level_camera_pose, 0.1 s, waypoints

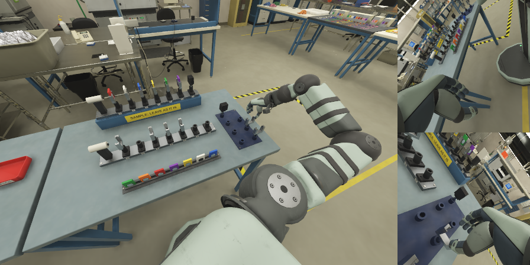R 281 476 517, 1 100 0, -51 1 86, 35, tips 13 16 104, 18 63 105, 4 63 105, -11 63 102. L -459 443 -282, -2 99 -12, -20 -12 -97, 30, tips 13 -18 104, 17 -60 105, 3 -60 105, -11 -61 103. Base. Head -41 50. Camera 602, 0 77 64, 100 0 0
R570619379501600500449501586035t500500500i500500500m500500500r500500500 L385611179498599488480488403030t500500500i500500500m500500500r500500500 B500500500 E500500

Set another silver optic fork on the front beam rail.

R571628379501600500448501586027t500505500i500494500m500496500r500495500 L385611179499599488480488403029t499500500
